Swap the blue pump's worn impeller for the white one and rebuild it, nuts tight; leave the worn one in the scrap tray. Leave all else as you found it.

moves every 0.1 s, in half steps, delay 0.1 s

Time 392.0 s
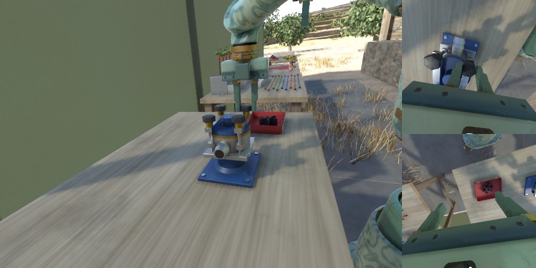C521 R596487467500600500459500409110e656452504 L525541386500600499592500461030e545473319

hold
hold
L500500500500504500513
hold
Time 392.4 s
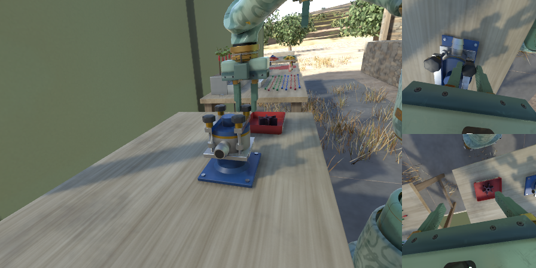C521 R597487468500600500459500409110e656452504 L525541386500600499590500457032e545472319

hold
hold
L502486500
L502462500
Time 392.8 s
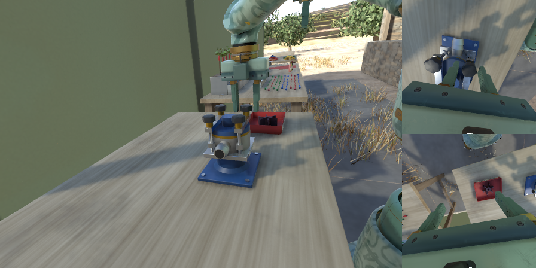C521 R596487468500600500459500409110e656452504 L525540386500600499590500456043e545472319

L500454500500482500500
L498462500500450500500
L492476501500424500500
L486484504500408500500
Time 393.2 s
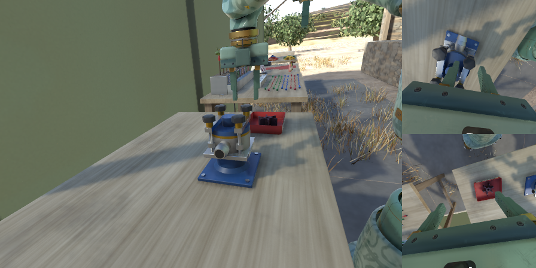C521 R597487468500600500459500409110e656452504 L525532387500600499598500480043e546468319

L487492506500402500500
L489496506500400500500
L488496504500398500500
L488498504500398500500
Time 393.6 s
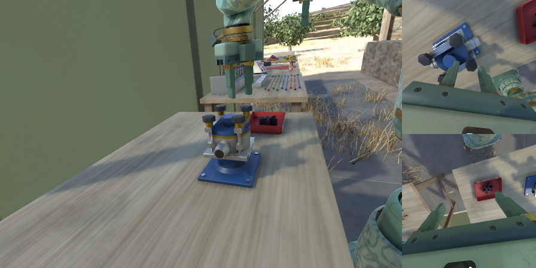C521 R596487468500600500459500409110e656452504 L522530388500600499585500553043e546470320

L487498506500398500500
L487498506500398500500
L485498506500398500500
L482500505500398500500
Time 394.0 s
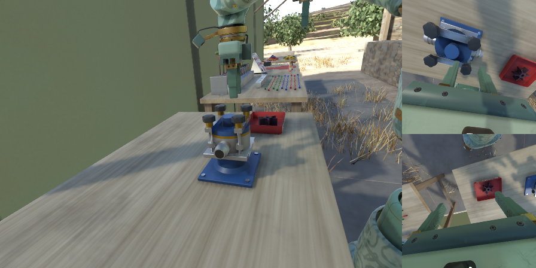C521 R596487468500600500459500409110e656452504 L519530389501600499522501597043e545472322

L485500506500398500500
L485500506500398502500
L485500506500398500500
L486500504500398500500
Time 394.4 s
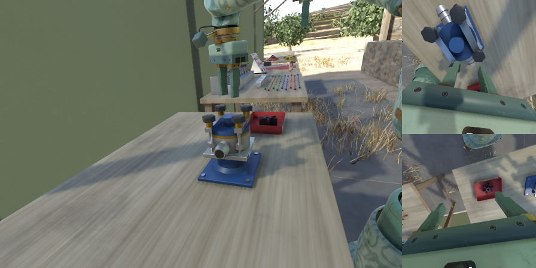C521 R596487468500600500459500409110e656452504 L515530390500600500447500585043e545475325

L486500504500398500500
L488502504500398500500
L489502506500400500500
L487502506500400500500
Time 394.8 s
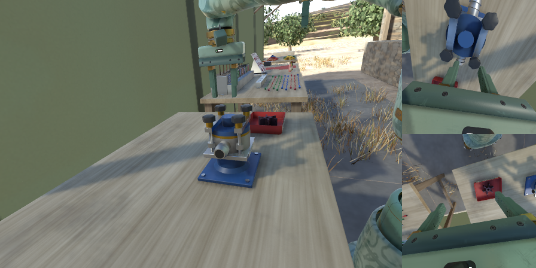C521 R596487468500600500459500409110e656452504 L512531392500600500403500523043e545478328

L486506504500402500500
L488510504500408500500
L492510501500432500500
L498504500500468500500
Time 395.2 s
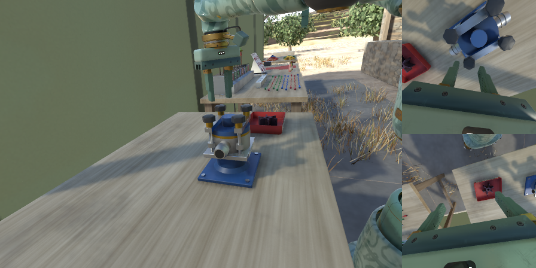C521 R596487468500600500459500409110e656452504 L509532393500600499411500454043e545481331

L502500500500492500500
hold
hold
L500514500500500500500
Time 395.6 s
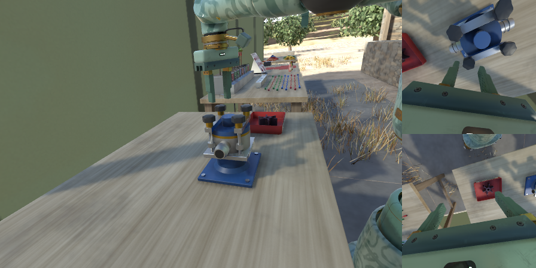C521 R596487468500600500459500409110e656452504 L509533393500600499415500447043e545482331

L500528502
L502534502
L502530500500498500497
L502520498
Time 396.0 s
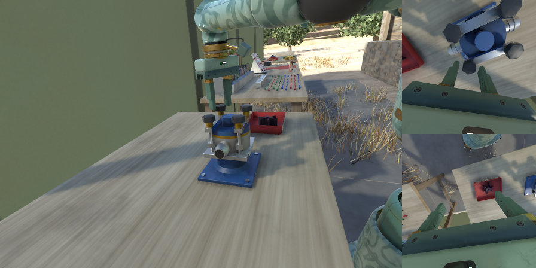C521 R596487468500600500459500409110e656452504 L509539393500600499416500446043e545485331

L500508498e500516500
Le502526502
Le505536503
L502500500e505536507
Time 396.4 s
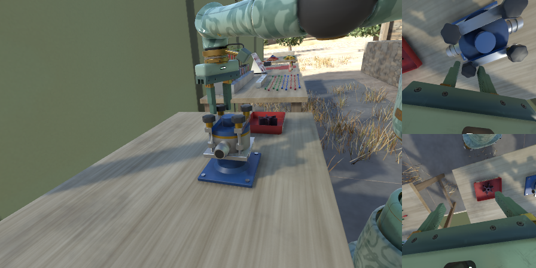C521 R596487468500600500459500409110e656452504 L509541393500600499416500446040e545489331

Le505536509
Le507534509
L502500500500520500461
L500500500500566500500e495478495
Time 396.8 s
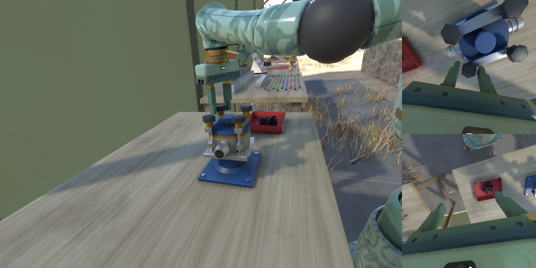C521 R596487468500600500459500409110e656452504 L509541393500600500415500448034e547497333

L500498500500602500500
L500498500500614500500e495466493
L502498500500618502500
L502498500500618502500
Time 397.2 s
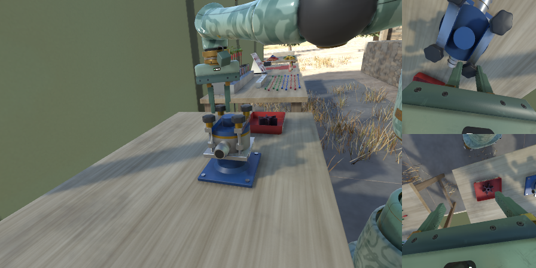C521 R596487467500600500459500409110e656452504 L509541393500600499402501520029e546492332

L502498500500618502500
L502498500500618502500
L502498500500618502500
L504498499502618502500
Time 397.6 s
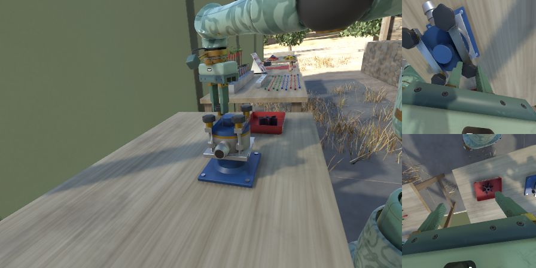C521 R596487468500600500459500409110e656452504 L508541393500600499455501589029e545487331

L504498499502616500500
L504498499502618500500
L504498499502618500500
L504498499502618500500
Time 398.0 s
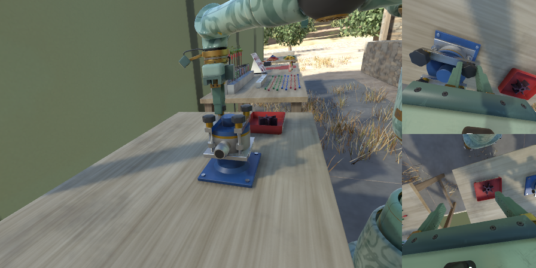C521 R596487468500600500459500409110e656452504 L508541393500600499541501591029e545483331

L504498497502618500500
L504498497502618500500
L502498500500618500500
L502498500500620502500
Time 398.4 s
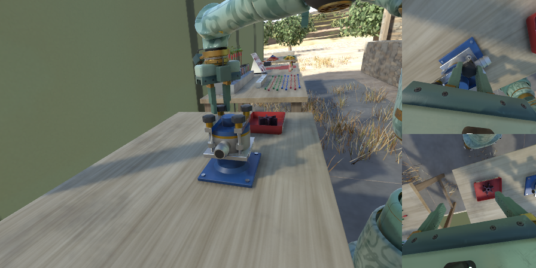C521 R596487468500600500459500409110e656452504 L509541393500600499596500527030e545480331

L502498500500624502500
L502498500500622500500
L502498502500622500500
L504498501500622500500
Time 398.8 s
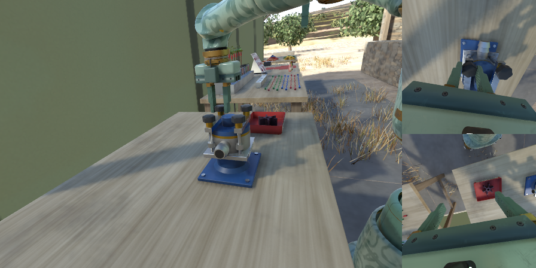C521 R596487468500600500459500409110e656452504 L509541393500600499581500441030e545478332

L502498500500620500500e500498502
L502498498500622500500
L500498498500606500500
L500498500500566500500
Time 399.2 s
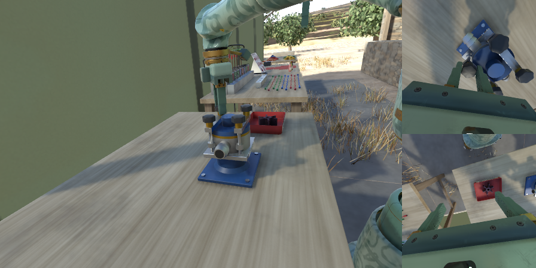C521 R596487468500600500459500409110e656452504 L509541393500600499506499400030e545476332

L502498500500534500500
L502498500500522500500
L502498500500522500500
L502498500500522502500
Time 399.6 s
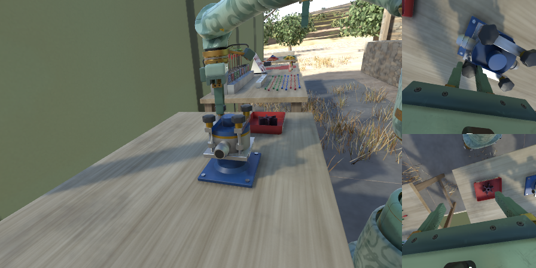C521 R596487468500600500459500409110e656452504 L509541393501600499480499402029e546476332

L500498500500522502500
L500498500500522500500
L502498500500524500500
L502498500500524500500
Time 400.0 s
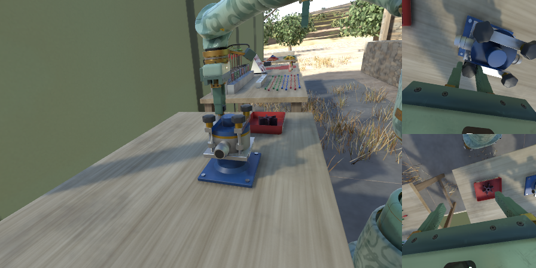C521 R596487468500600500459500409110e656452504 L509541393500600499468499405030e546475332

L502498500500522500500
L505500503500524500500e503490504
L509502505500526500500e511448519
L504498499500516502500e516426526
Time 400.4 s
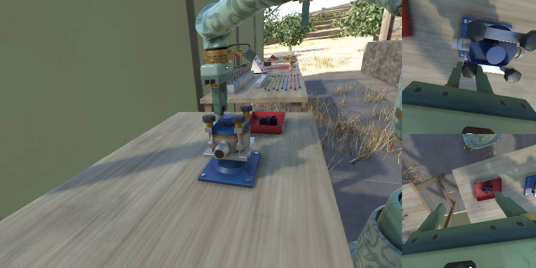C521 R596487467500600500459500409110e656452504 L509541393500600499453499412030e546474333

L500498498e514450516
hold
hold
hold
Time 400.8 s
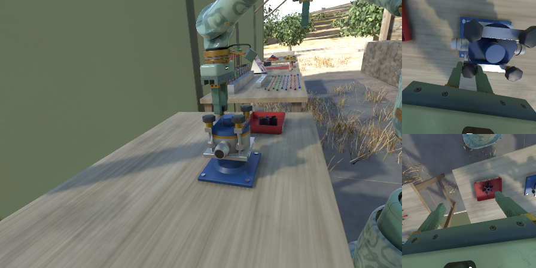C521 R597487468500600500459500409110e656452504 L509541393500600500450500413029e548464336

hold
L500498500500502502512
hold
hold
hold
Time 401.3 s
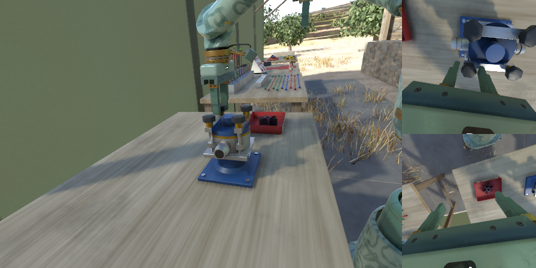C521 R596487468500600500459500409110e656452504 L509541393499600500449500414041e548464336

L502500500500496498500
L500498502500458498500e496514501
L500498502500410498500
L500498498500388498500
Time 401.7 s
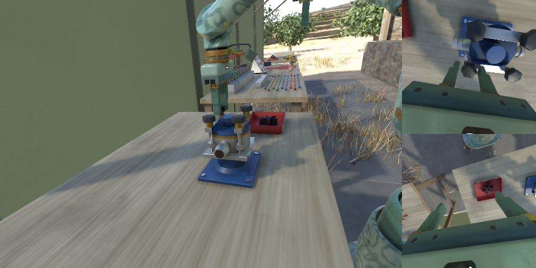C521 R597487468500600500459500409110e656452504 L509541393500600500461500408041e548465336

L500498498500384500500
L502500500500382500500
L502500500500384500500
L500498500500384500500
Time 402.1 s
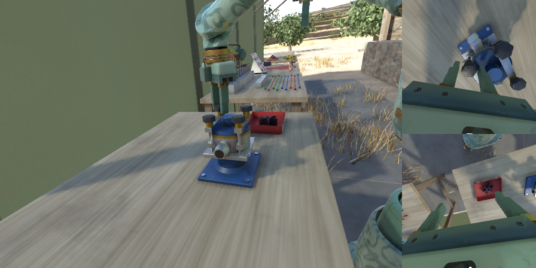C521 R597487468500600500459500409110e656452504 L509541393500600499546499411041e548466336

L500498500500394500460
L502498500500472500500
L500498500500564500500
L500498500500610500500
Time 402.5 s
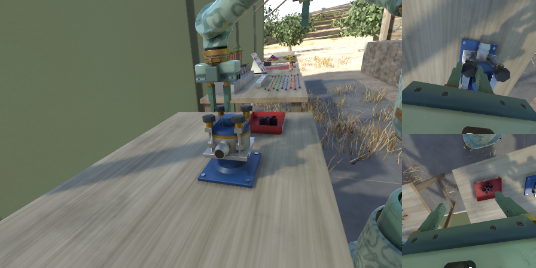C521 R596487467500600500459500409110e656452504 L509541393500600499589499454030e548466336

L500500500500620500500
L500500500500622500500
L500500500502620500500
L500500500502620500500
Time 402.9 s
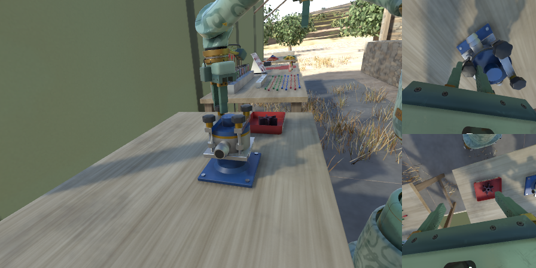C521 R597487467500600500459500409110e656452504 L509541393500600499524499403030e548466336

L500498500500612502500e501494504
L500498498500570502500
L502498498500528500500
L502498498500508500500
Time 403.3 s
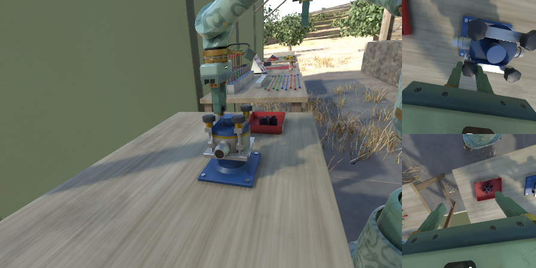C521 R596487468500600500459500409110e656452504 L508541393500600499454500411030e548466336

hold
L500498500500504500513
hold
hold
